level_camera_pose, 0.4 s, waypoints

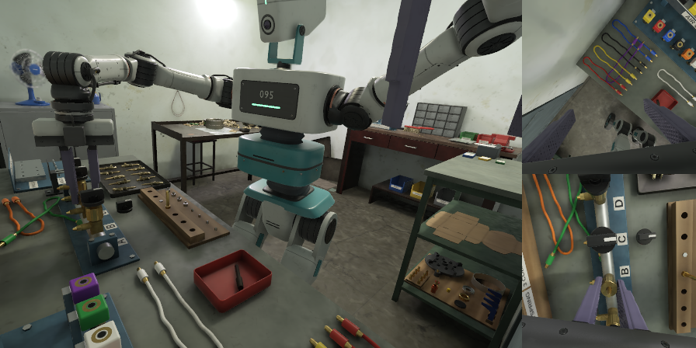R -363 262 538, 0 100 0, 89 0 45, 27. L 207 20 279, 0 100 0, -100 0 0, 128. Base. Camera 1195, 2 32 95, 100 -8 0
R409566384500600500589500545027 L552505320500600500400500500128 B500500500

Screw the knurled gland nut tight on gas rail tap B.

R409566384500600500589500454000
